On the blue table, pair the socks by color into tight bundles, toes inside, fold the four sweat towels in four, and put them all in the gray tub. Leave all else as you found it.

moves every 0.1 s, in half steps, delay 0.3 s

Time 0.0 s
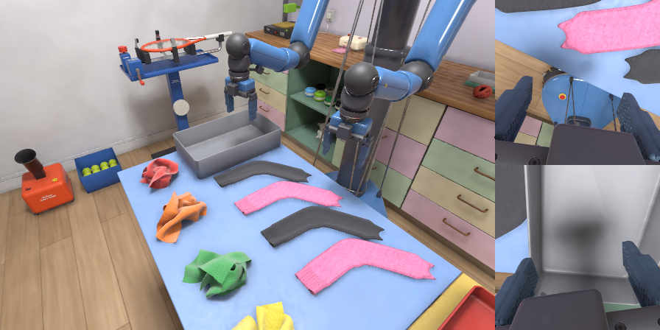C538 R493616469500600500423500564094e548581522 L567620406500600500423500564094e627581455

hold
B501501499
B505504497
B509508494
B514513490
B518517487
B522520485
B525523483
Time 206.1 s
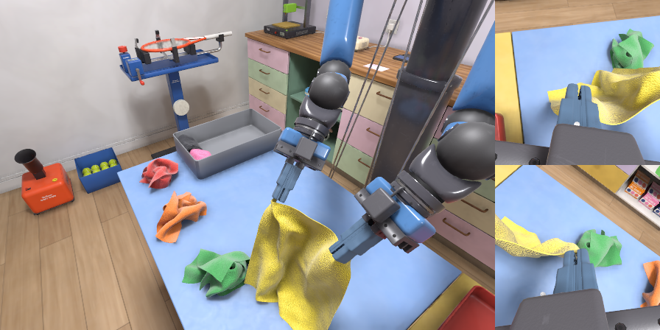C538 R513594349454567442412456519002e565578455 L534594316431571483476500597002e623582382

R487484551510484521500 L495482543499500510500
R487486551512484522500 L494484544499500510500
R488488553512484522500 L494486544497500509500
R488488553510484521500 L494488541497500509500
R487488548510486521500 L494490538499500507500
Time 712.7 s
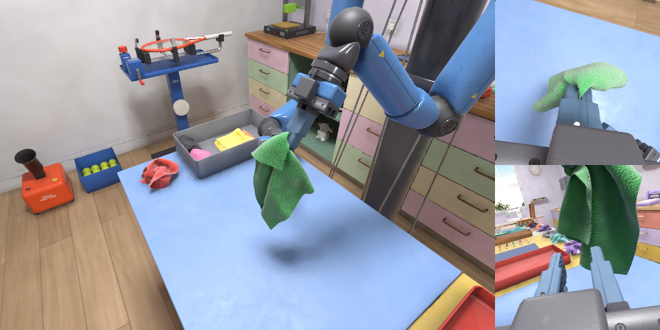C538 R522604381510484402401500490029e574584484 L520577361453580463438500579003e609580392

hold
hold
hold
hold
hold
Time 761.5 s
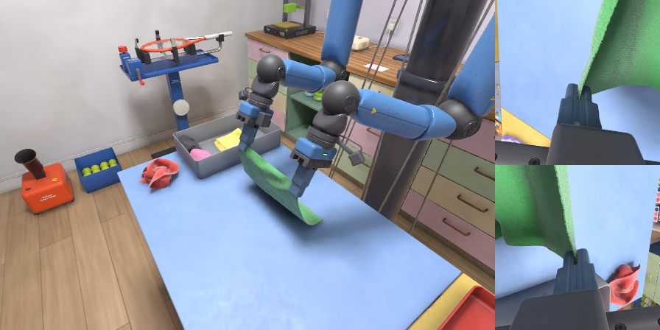C538 R493616411467590472431457442002e569584480 L524616364464590474573544552002e621583393

R470524479507500493500 L470524479506500494500
R473522482506500494500 L471522481506500494500
R476520485506500494500 L474520484504500493500
R480516486504500496500 L480516486504500493500
R483512489504500496500 L484514490504500496500
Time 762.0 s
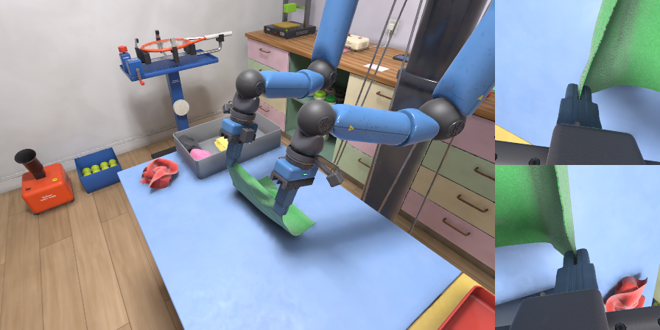C538 R484624404474594478428466439002e558581470 L515624358472594479576535555002e609580389

R491506495 L491506495
R499500499
hold
hold
hold
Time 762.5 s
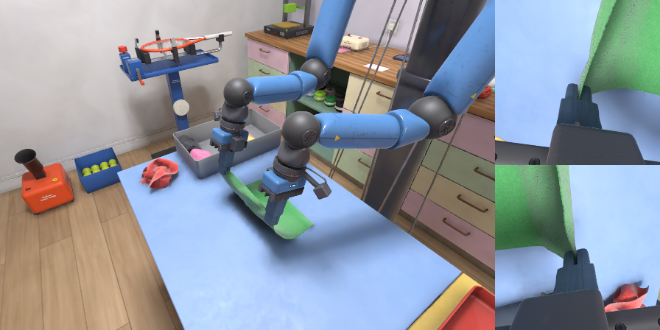C538 R480627402477595481427470438002e554579466 L511627355475595482577531555002e603578387

hold
hold
R507492504499502501500 L509492505499500501500
R516482510496502504500 L517482511497500503500
R522474515494500506500 L522474515496500504500
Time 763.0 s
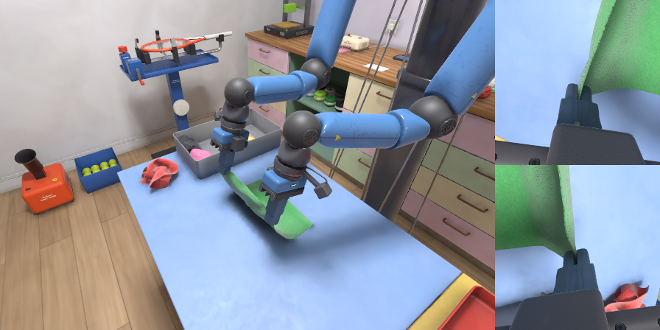C538 R481627402477595480427470438002e554579466 L512627355475595482577531555002e603578387

R524470518494500506500 L524470518496500507500
R526468519494500506500 L526468519496498507500
R529468519495500509500 L529468519496498507500
R529466519495500509500 L529466519493500507500
R529464519493500507500 L530466521493500507500
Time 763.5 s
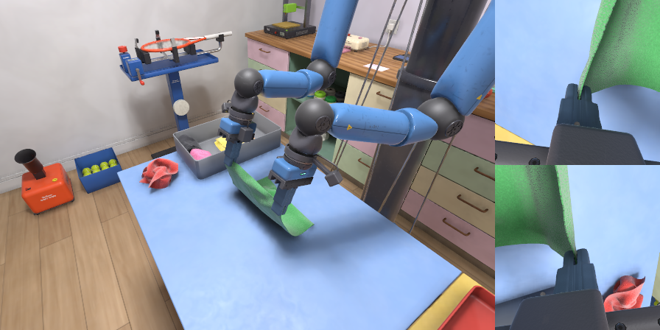C538 R487619407471592475429462441002e561582472 L518619360469592477574538555002e612581390

R529464519493500507500 L530466521495500509500
R531466519495500509500 L530466521495500509500
R531466519495500509500 L529464519495500509500
R529464519493500507500 L529464519495500509500
R530464521492500509500 L530464521492500509500
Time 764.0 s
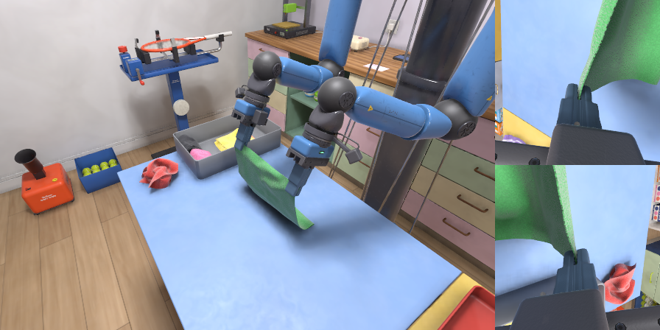C538 R495609412463588470433452444002e571584481 L527609366462588472571548552002e623583394

R532464522492500509500 L533462521492500509500
R532462522492500509500 L533462521493500510500
R531462519493500510500 L530464521493500510500
R529466516493500510500 L529466519495500509500
R526468516493500507500 L527468518496500507500
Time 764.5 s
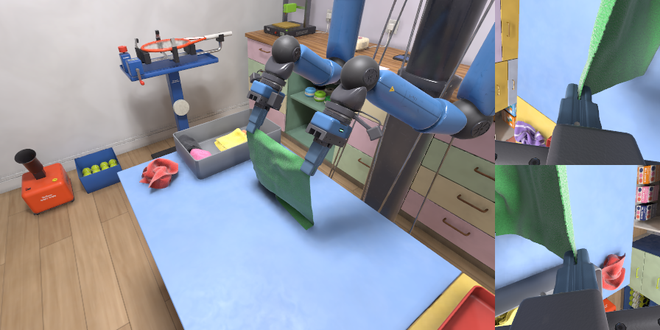C538 R504599418456582463437443448002e580584490 L535599371454582466566557548002e634584396

R523470517494500506500 L523468517494500506500
R522470515496500504500 L520470514496500504500
R519474512497500503500 L519476512497500503500
R516480510497500503500 L516480510497500503500
R509488505 L509488505
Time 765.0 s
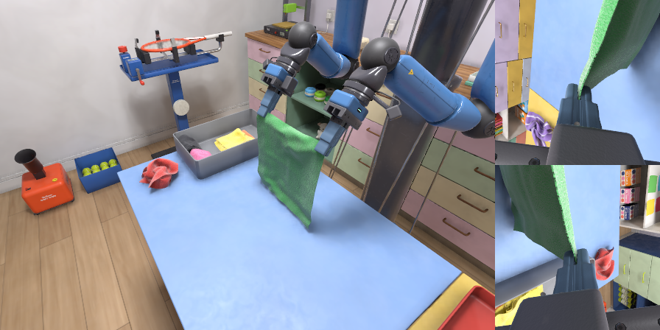C538 R510591422452578459440437451002e587583498 L542591376449578463563563546002e641584396

L501496501
hold
hold
hold
hold
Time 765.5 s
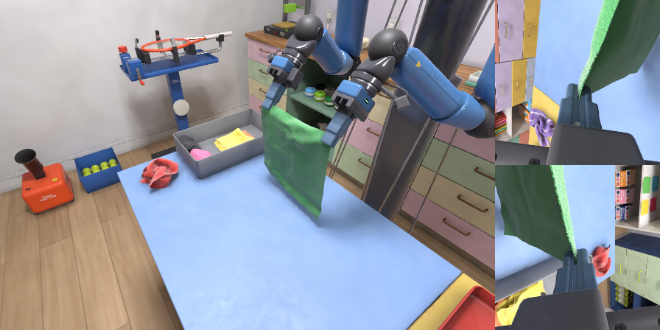C538 R513588424451577459441436451002e588582500 L544588377449577462562564545002e642584395

L501498501500500503500
hold
L500500500
hold
hold
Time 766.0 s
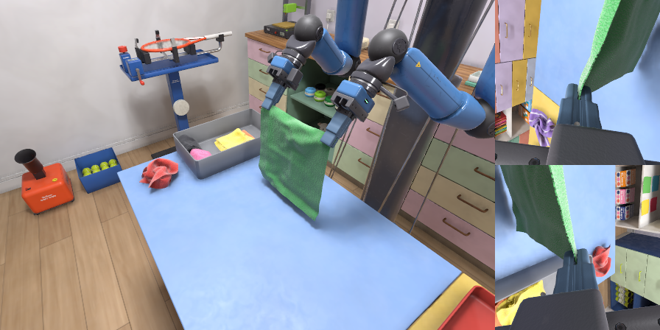C538 R513588424451577459441436451002e588582500 L544588377448577462562564545002e643584395

hold
hold
R494510497 L496510496501500499500
R490520493504500499500 L491520492
R486526492506500497500 L486526489503500497500
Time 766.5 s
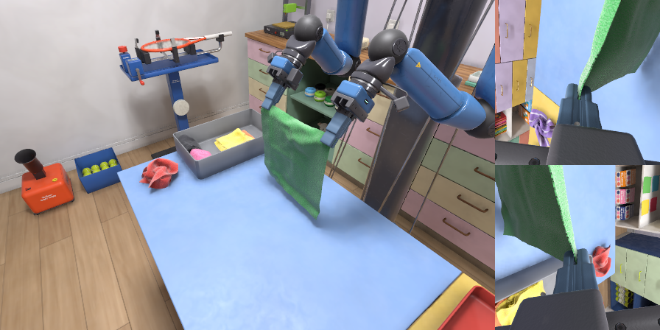C538 R513588424451577459441436451002e588582500 L544588377448577462562564545002e643584395

R481528488504500496500 L481530488504500496500
R474528484504500493500 L476528485503500494500
R470528482507500493500 L471526481504500493500
R468528478507500493500 L467528477505500491500
R467528477505500491500 L467528477508500491500
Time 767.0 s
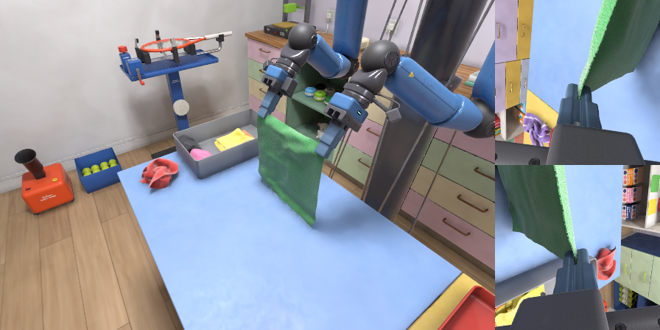C538 R507596420455581462438441448002e585583495 L538596374452580465565560547002e640584396

R467530479505500491500 L468528478507500493500
R469530481507500493500 L470530479505500491500
R470530479507500493500 L470530479505500491500
R470530479507500493500 L471530481505500491500
R471530481507500493500 L471530481505500491500
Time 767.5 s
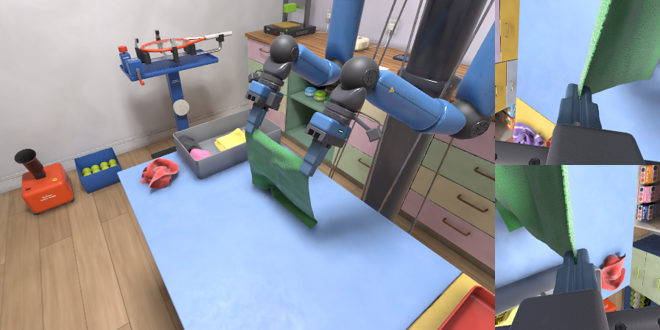C538 R499604415460586467434449445002e575584485 L530604368458586470569552551002e628584395

R471530481507500493500 L470530482507500493500
R471530481504500493500 L471530481506500494500
R471530481504500493500 L471530481504500493500
R471532481506500494500 L471532481504500493500
R469532481506500494500 L470532479504500493500
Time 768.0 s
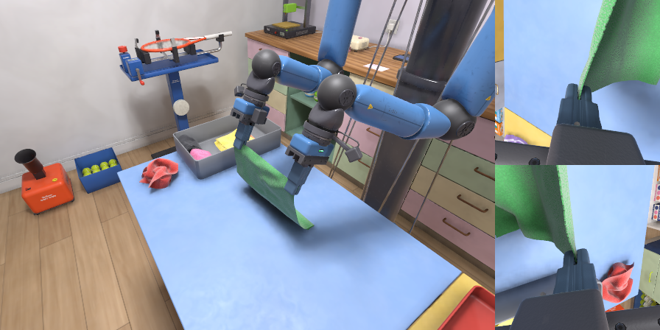C538 R490613409467590472431457442002e566583477 L522612362465590475573543553002e618582392

R469530481506500494500 L469530481506500494500
R471530481506500494500 L470530482506500494500
R474528484506500494500 L474528481504500493500
R476524485506500494500 L477524483503500494500
R481520488 L481520488504500496500
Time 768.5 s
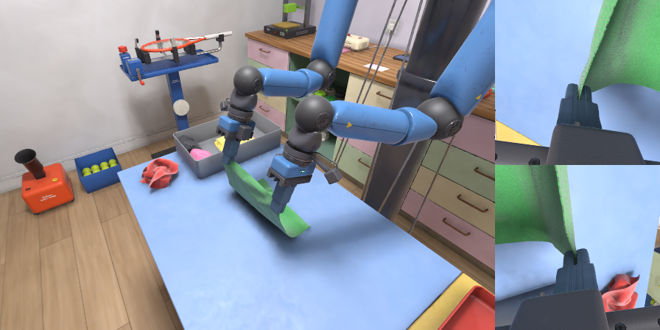C538 R482622403472593477428464440002e557581469 L513622357471593479575536555002e607579389

R486516492503500497500 L484516490
R491508495 L493508496501500499500
L499500499
hold
hold
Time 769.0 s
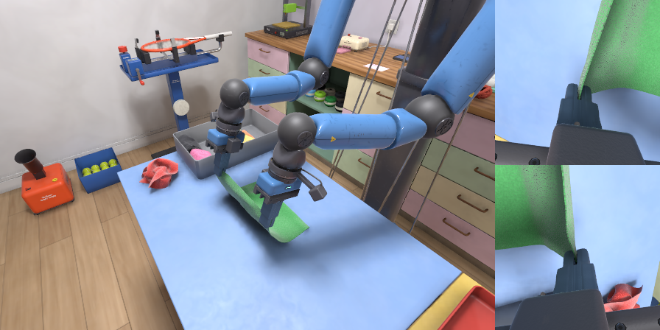C538 R477627400476595480427469439002e551578464 L508627353474595482576532556002e600576386

hold
hold
R509502505499502501500 L507504504499502501500
R520506511496502504500 L516508507496502504500
R530508515493502507500 L523508511495502509500
R534508516492502509500 L526508514495504509500
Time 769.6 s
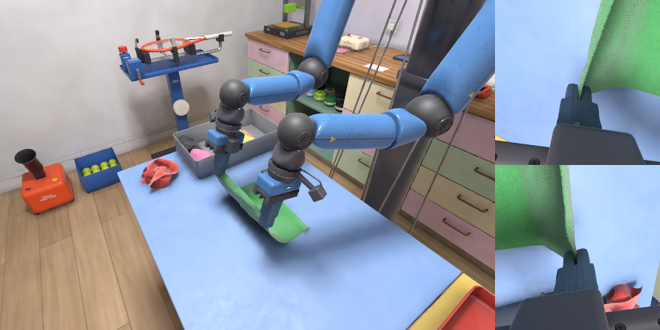C538 R477627400475595480427468439002e552579465 L508627353474595481577532556002e601577386

R536510518492504509500 L527508515493504510500
R533512518493504510500 L527512515493502510500
R533514518492502511500 L527514515493502510500
R531514519490502510500 L526516516493504510500
R530516521490502510500 L527518518492504511500
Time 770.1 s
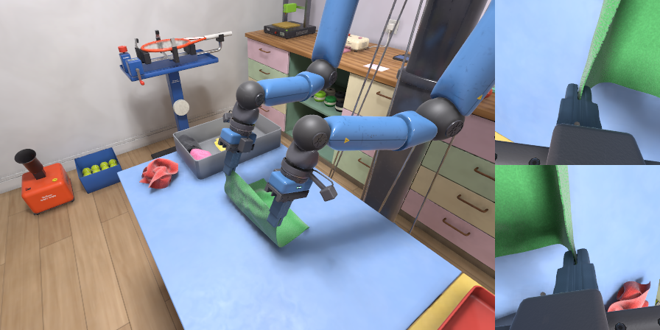C538 R486630405468591475428459444002e564583475 L515630357466591477575541552002e614581390

R533520521492504511500 L529520519490502513500
R534524522492504511500 L529522519493502513500
R533524521490502513500 L529524519493504513500
R530524518492502511500 L527524518492504511500
R529524516492502511500 L526524516492502511500
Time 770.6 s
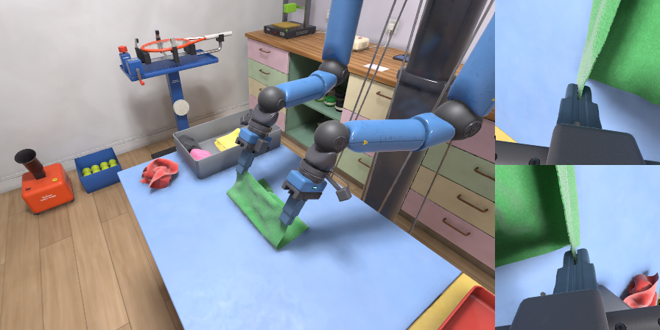C538 R495635410458585468432447449002e577584487 L523635362456585471571553546002e628584394

R526526516493502510500 L523526517495502511500
R524526515493502510500 L522528515495502511500
R523528514495502509500 L521528512495502509500
R522528515493502507500 L520526514495502509500
R519522512493502507500 L517522511496502507500
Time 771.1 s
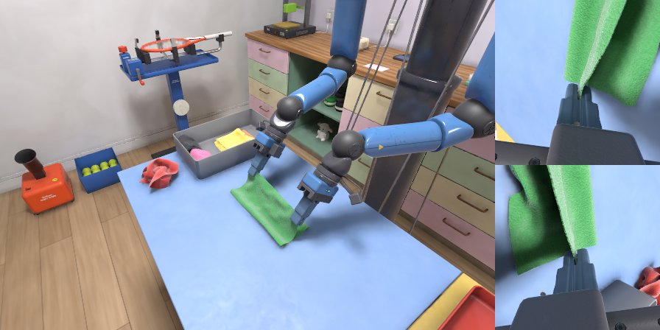C538 R503642415448577463438436456002e585583497 L530643367445577467565564540002e641584396

R514518508 L514518508497502506500
R509510505500500503500 L506510506
L501504501499500501500
hold
hold
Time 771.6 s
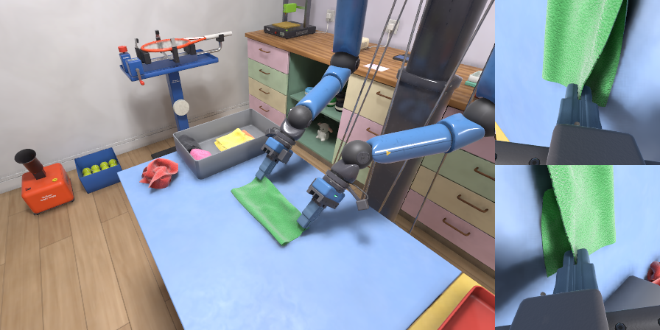C538 R508648418443572461441431459002e588582501 L534648370440572465562569537002e646584397

R493490496 L496490496500498497500
R486480492500498497500 L489480492501498496500
R483474489503498494500 L483474489503498494500
R479472488506498494500 L480470489503498494500
R477470486506498494500 L480468489504496493500
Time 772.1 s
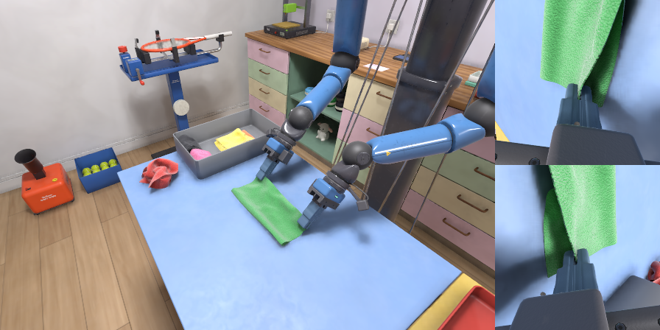C538 R506646417444573460440432458002e588582500 L533646369442573465563568538002e645584397

R479464488503498494500 L481466488504496493500
R483464492503496494500 L486464492503498494500
R484464493504496496500 L490462496504498496500
R490462496504498496500 L496462499504496496500
R491460497503498497500 L500460500501496496500
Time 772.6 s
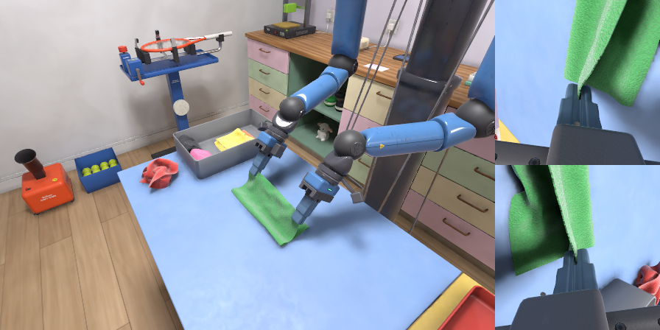C538 R501638414449577462438436455002e584583495 L529638366447578466566563542002e638584396

R493458499503496497500 L500458500501496496500
R493456499501496496500 L500456503
R493454499501498496500 L500456503503498497500
R494454500503498497500 L500454503503496497500
R496456499503498497500 L501454501501496496500
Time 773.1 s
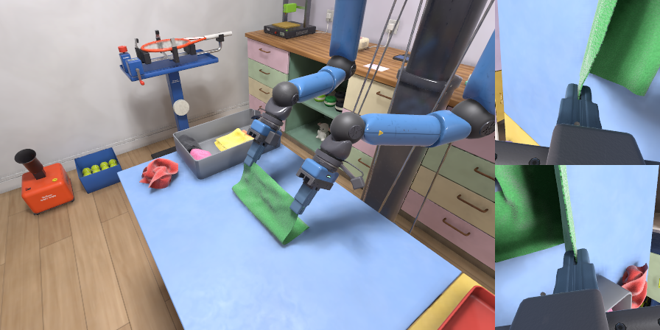C538 R498627413453580463437440450002e582584492 L528627366451581466567559545002e635584396

R496456499503498497500 L503456503501498496500
R497458500501498499500 L503458503501498499500
R500460503 L504460504
R506462506 L510462507
R514462508499500501500 L514462508499500501500
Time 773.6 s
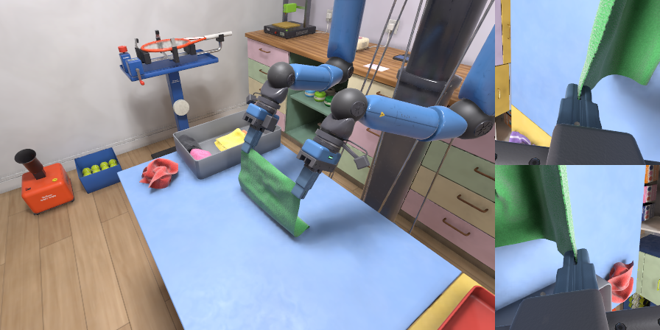C538 R497614413456582464436443448002e579584488 L528614366454583467567556548002e632584395

R520464514 L519464512
R523464517500498503500 L523466517499498501500
R527466518499498504500 L526466516497498503500
R529468519499500501500 L527466518
R529468519 L527468518
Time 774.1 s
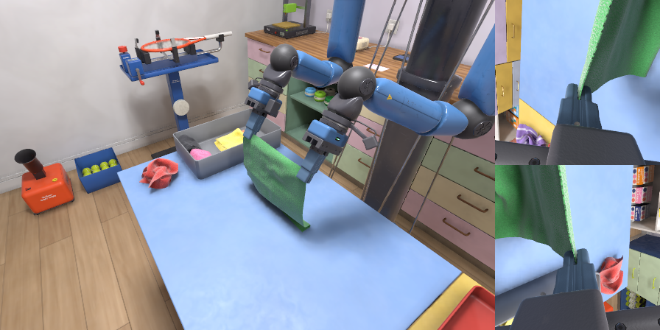C538 R501603416456581463437442448002e580584490 L533603369454582466566558548002e634584396

R527468518 L527468518
R527468518 L529468519
R529468519 L529468519
R529474519 L527474518
R526484516 L524484518
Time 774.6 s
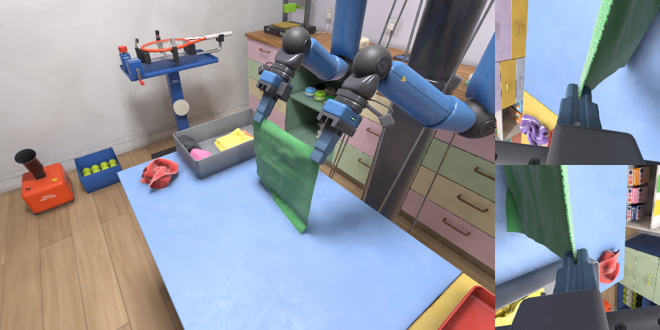C538 R508595421455581462438441448002e585583495 L539595374453581465566559548002e638584396

R519506512 L519506512
R509528505 L509526505
R487528490 L487526490
R468516478 L470518479
R460510475 L461512474
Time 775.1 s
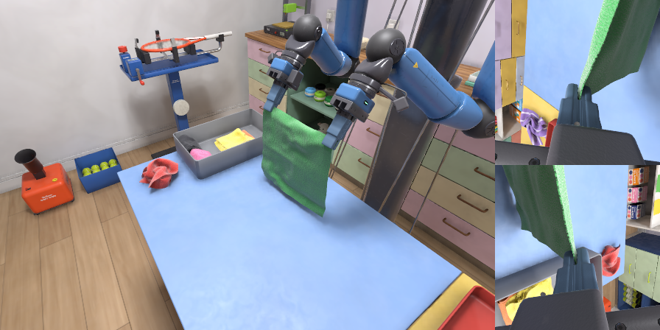C538 R515592425455581462438441448002e589582500 L546592379453581465566558548002e643584395

R460508475 L461508474
R464504477501500499500 L464504477501500499500
R467502477503500497500 L466502478504500496500
R468500478504500496500 L468500478504500496500
R470500479504500496500 L470500479504500496500
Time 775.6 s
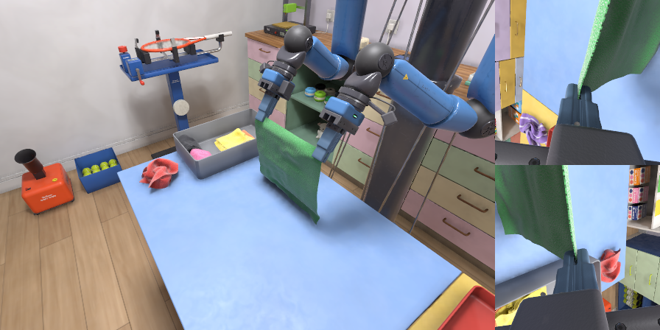C538 R506596420455581462438442448002e582584492 L537596373454581465566558548002e635584396

R474502484504500496500 L473502482504500496500
R480500486503500497500 L480502486503500497500
R490500493 L490500493
hold
R501498501500500500500
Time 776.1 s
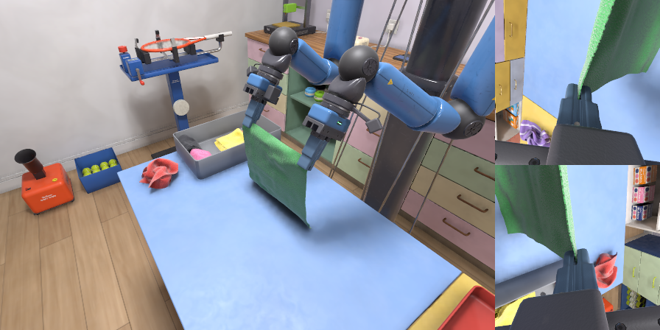C538 R498597414459584465435446446002e573584483 L529597367457585469568553550002e624583394

hold
hold
hold
hold
hold
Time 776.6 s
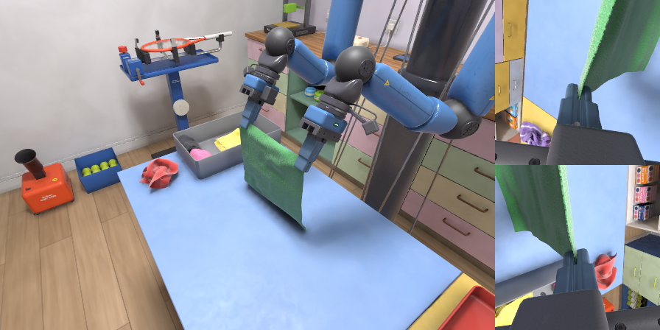C538 R497597414459584466435446446002e572584482 L528597367457585468568553550002e624583394

R493508496503500497500 L494508494501500496500
R486518489504500496500 L487518490503500494500
R478526485504500496500 L480526486504500496500
R477530483506500494500 L477530483506500494500
R476530482504500493500 L476532482506500494500
